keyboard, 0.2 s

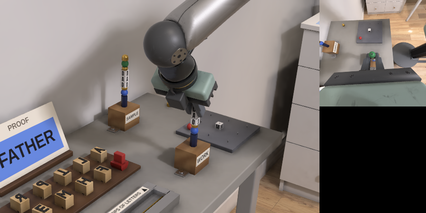R 92 438 975, 31 77 56, 88 0 -48, 14. Camera 572, 2 41 91, 100 -5 0

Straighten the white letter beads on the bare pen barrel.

> e3 x3
